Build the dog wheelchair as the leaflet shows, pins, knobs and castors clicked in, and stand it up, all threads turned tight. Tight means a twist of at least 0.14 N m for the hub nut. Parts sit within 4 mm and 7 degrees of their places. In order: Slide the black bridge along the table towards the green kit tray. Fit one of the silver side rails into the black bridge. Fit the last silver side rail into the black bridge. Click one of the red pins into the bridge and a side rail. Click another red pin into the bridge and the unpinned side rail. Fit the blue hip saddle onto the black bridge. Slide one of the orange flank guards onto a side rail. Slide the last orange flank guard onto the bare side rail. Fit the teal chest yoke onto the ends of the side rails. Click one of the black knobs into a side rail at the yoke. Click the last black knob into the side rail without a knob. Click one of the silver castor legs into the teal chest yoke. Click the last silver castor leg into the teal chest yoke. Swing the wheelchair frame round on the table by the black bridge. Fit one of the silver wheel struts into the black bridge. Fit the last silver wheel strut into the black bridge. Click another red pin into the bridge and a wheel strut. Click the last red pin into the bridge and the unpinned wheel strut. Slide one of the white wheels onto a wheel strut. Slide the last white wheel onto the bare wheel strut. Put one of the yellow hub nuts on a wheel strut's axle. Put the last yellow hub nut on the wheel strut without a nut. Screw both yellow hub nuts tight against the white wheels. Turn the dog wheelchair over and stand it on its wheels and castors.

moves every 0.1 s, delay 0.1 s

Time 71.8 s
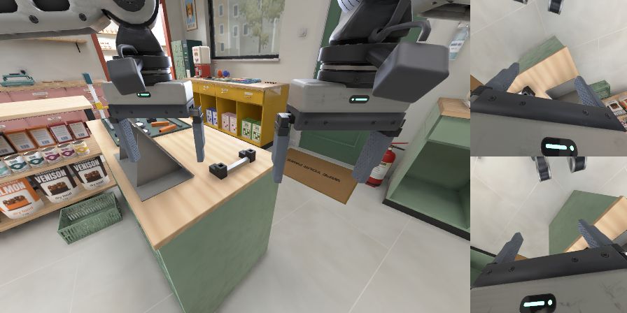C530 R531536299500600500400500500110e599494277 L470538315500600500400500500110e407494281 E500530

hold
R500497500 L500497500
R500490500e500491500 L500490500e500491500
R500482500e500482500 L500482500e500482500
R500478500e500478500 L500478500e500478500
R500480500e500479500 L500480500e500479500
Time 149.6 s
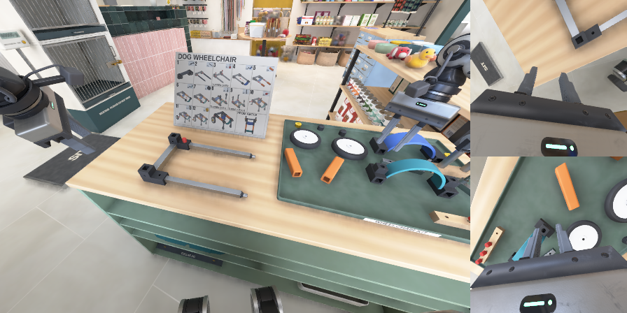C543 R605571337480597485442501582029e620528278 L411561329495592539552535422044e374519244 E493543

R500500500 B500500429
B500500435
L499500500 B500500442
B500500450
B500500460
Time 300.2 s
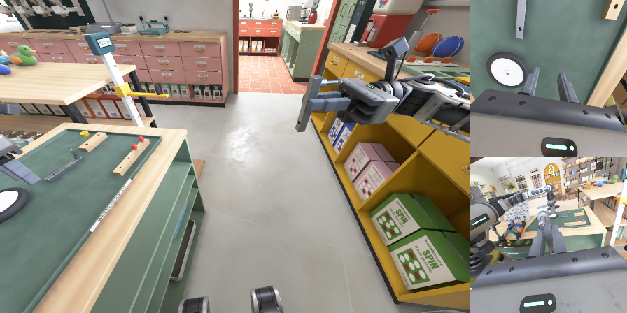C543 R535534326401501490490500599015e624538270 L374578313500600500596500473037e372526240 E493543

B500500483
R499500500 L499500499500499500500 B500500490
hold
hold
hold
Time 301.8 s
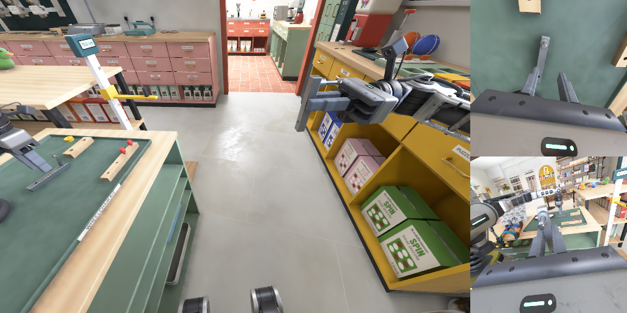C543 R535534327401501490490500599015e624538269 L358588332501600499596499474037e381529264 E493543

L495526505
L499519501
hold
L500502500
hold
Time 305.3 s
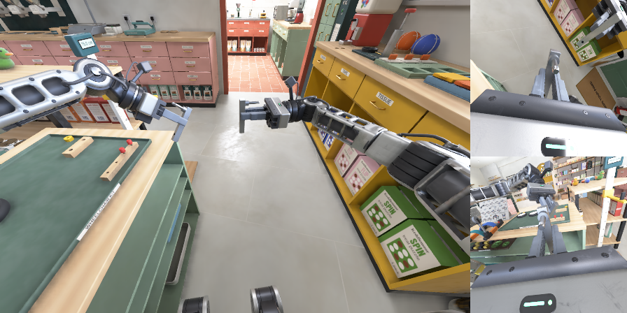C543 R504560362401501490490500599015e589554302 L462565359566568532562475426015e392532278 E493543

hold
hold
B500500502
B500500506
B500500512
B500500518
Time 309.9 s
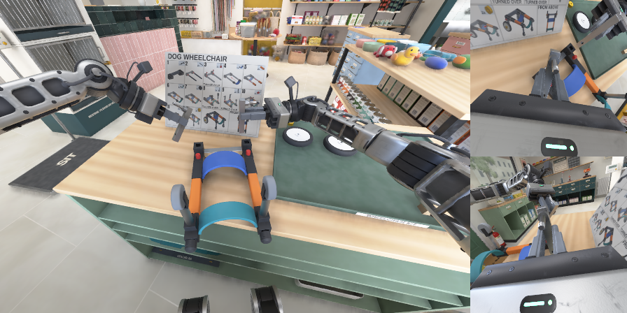C543 R504560362401501490490500599015e589554302 L462565359565568533563475427015e392532278 E493543

hold
hold
R504500501 L501499500502501498500
R508502503 L502499501504503495500
R511508504500501500500 L504498501508507491500
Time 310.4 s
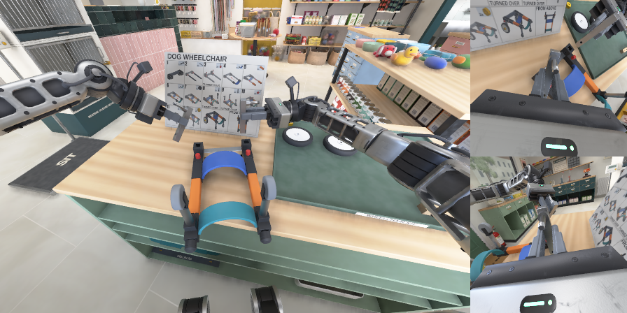C543 R506560363401501490490500599015e589554302 L463565359567566533561475425015e392533278 E493543

R510516503 L506497501511510487500
R506520502 L507495501513512484500
R501519501 L508495501515513482500
R500512500 L508495501516514481500
R500505500500500499500 L507495500516514481500
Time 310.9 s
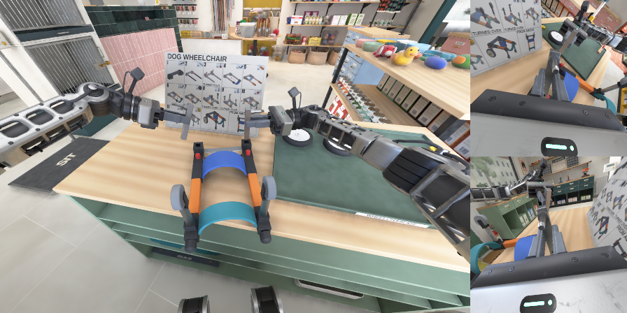C543 R509568364400501490490500600015e588557302 L466563360588538529538481409015e392545277 E493543

R500500500 L506495499516514481500
L505497499515513482500
L505505500513510485500
L504512500509508489500
L502517499505505494500
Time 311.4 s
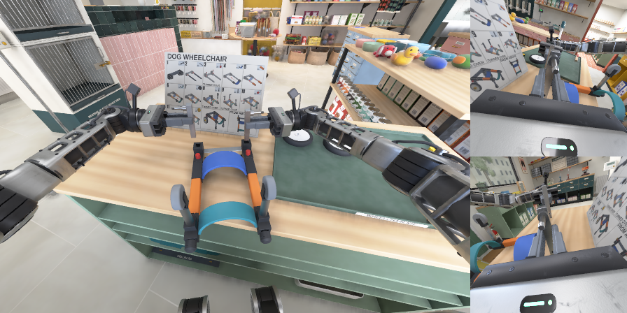C543 R509569364400502491491500600015e588557302 L469563360599502513513498401015e403559281 E493543

L501517500
L500512500
hold
hold
hold
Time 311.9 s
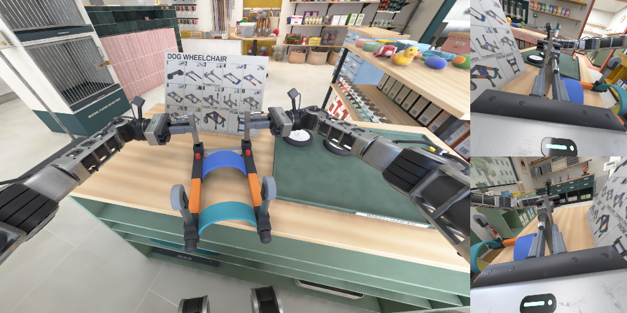C543 R509569364400502491491500600015e588557302 L469569360600499510510500400015e409563283 E493543

R501505501500499501500 L502503500499499501500
R501509501499499502500 L503508500
R501511501 L502510500
R500510500 L501509500
R500509500 L500508500500500501500
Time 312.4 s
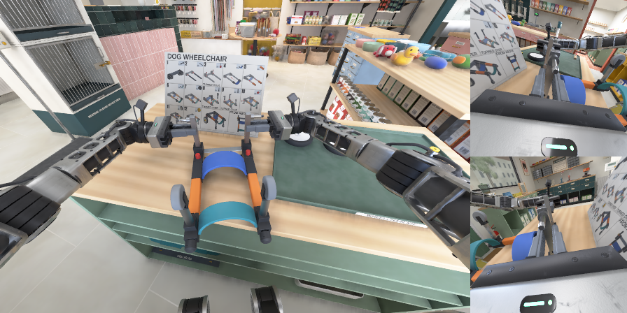C543 R509572364401500490490501599015e586559302 L470572360599500510510499401015e409563283 E493543

R500510500 L501509500
R500504500 L500504500
L500501500
hold
hold
R500504500 L500504500
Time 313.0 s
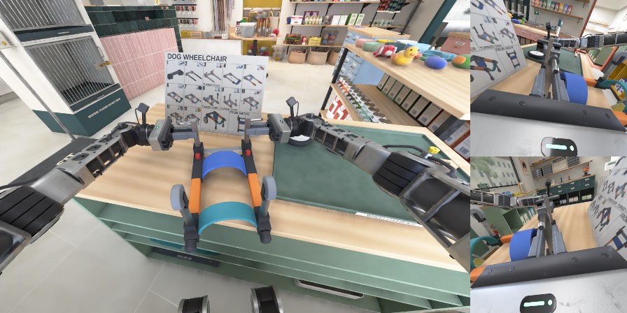C543 R509575364401500490490501599015e585560302 L470575360599501510510500401015e410564283 E493543

R500508500 L500508500
R500511500 L500512500
R500512500 L500512500
R500512500 L500512500
R500510500 L500510500
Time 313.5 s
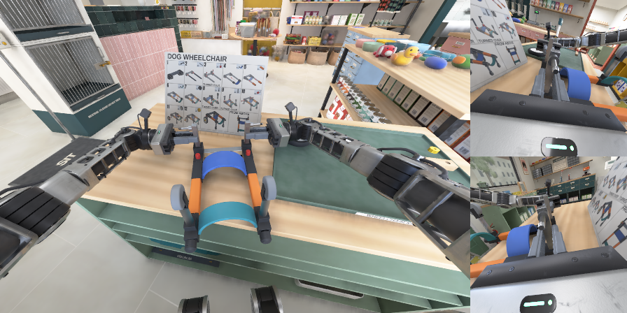C543 R509580364401500490490501599015e583562302 L470580360599501510510499401015e412565283 E493543

hold
R500502500 L500502500
hold
hold
R500502500500500500514 L500502500499500500523
hold
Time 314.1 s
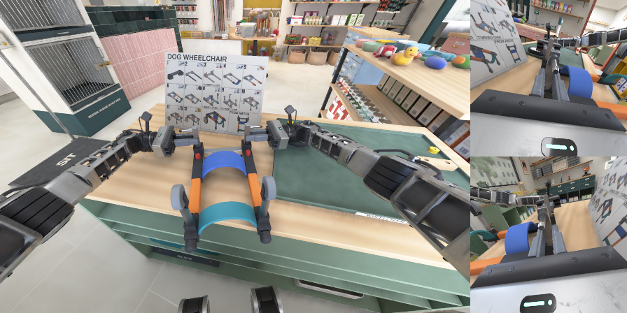C543 R509581364401500490490500599015e581563302 L470581360599500510510500401018e413566284 E493543

L500501500500500500500
hold
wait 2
R502500500 L498500500
R505500501 L493499499
R510500501 L485499499
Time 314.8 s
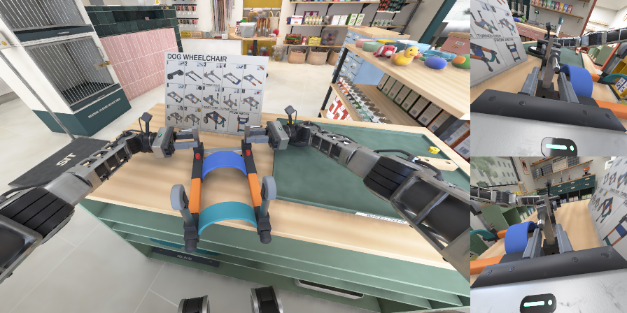C543 R510582364401500490490500599029e581563302 L469582360599500510510499401038e413566284 E493543

R516499501 L477500498
R523499501500501497500 L478493498499500501500
R529497499500503492500 L486481500498500502500
R531493496501506485500 L496470501498501503500
R529490493502509479500 L502466501497501504500
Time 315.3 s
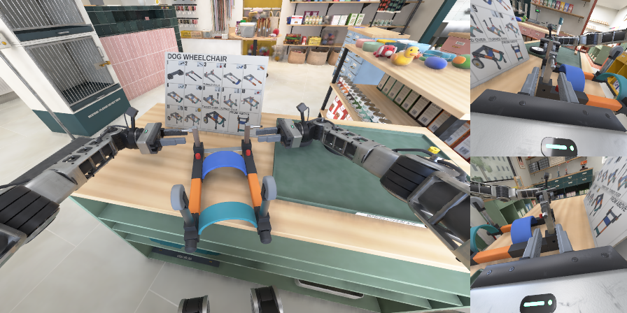C543 R521581364401508493493501600029e588561300 L460576359599503510511498401038e409563282 E493543

R526488490503510476500e549464477 L506463502496500504500
R526488489503511475500 L507462503496500504500
R526488489502511474500 L507463503496500504500
R527488489502511474500 L507463503496500504500
R527487489502511474500 L507463502497500504500e496477506
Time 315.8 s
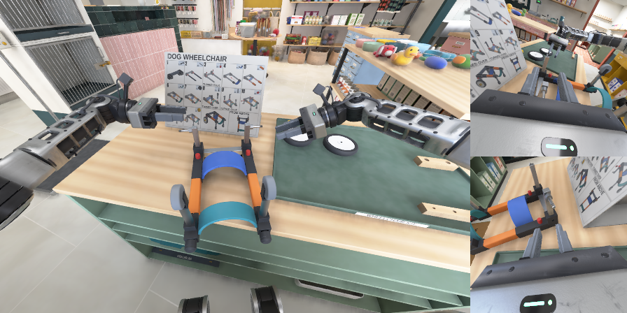C543 R535575359415551513512495599029e612543288 L463557361599511509510491401038e403555283 E493543

R528487489502511474500 L507462503497500504500e498474507
R529486489502511474500 L510462504495500505500
R529486489502511474500 L516463506493498508500
R529486488502511474500 L524467510492496513500
R530485488502511474500 L533473514490494519500
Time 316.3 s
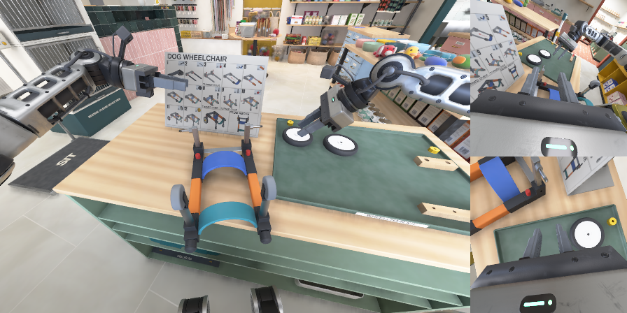C543 R551567353452582530526481594029e620530279 L470537363597523509513483402038e404541288 E493543

R529485490502510476500 L540482517489490522500
R525487491502509479500 L545491520490487523500
R518490493501507484500 L546503523493484522500
R512493495500505489500 L548513525497481520500
R507496497500502494500 L544523524501481517500
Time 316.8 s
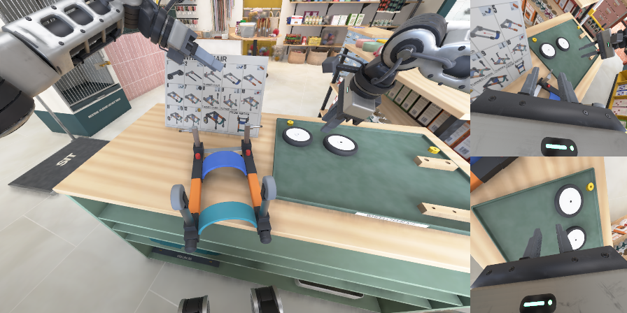C543 R564560348491592538532466589029e620524278 L492531373576561521542478412038e422519296 E493543

R502499499500501497500 L537530520503484513500
R501500500 L528534516504487509500
L521538513504490506500
R500500500 L516539509504493503500
L512539506504495502500
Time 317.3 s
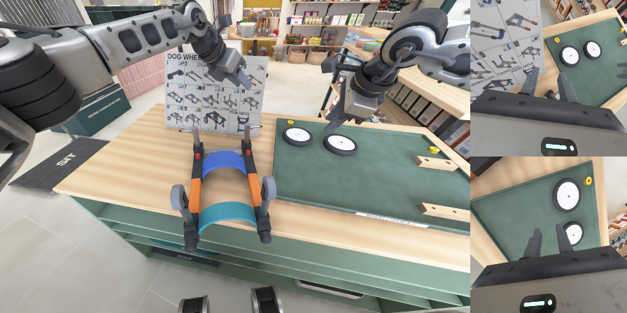C543 R565560347495592539532465588029e619524279 L509548382556572542566493425038e438517300 E493543

L510538505504496501500
L510537505503496501500
L508531504503497501500
L506522503502498501500
L503513502501499501500
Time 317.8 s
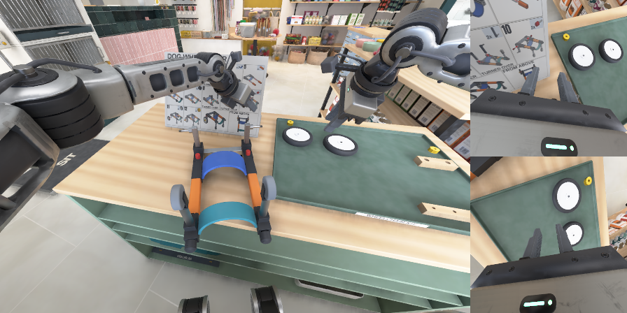C543 R565560348495592539532465588029e619524278 L514565385551570549571498429038e441524301 E493543

L501505501
hold
hold
L500500500
B500500498
B500500491
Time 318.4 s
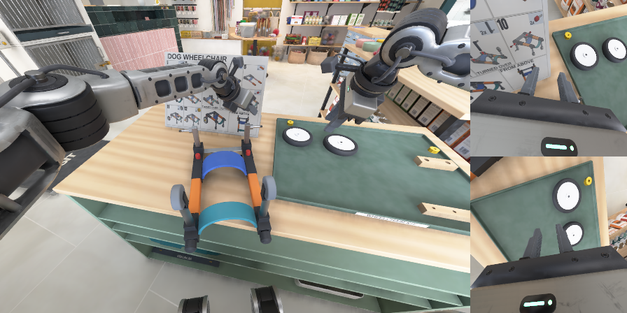C543 R565560348495592539532465588029e619524279 L514569385550570550571499430038e442526301 E493543

B500500482
B500500472
R501500500 L501500500 B500500462
B500500453
R501500499 B500500446
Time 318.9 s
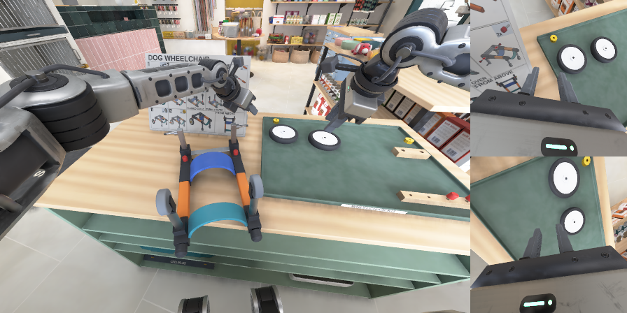C543 R565560347495592539532465588029e620524278 L515569385550570550571499430038e443526301 E493543

L501500500 B500500439
B500500433
R501500500 B500500428
L501500500 B500500424
B500500421
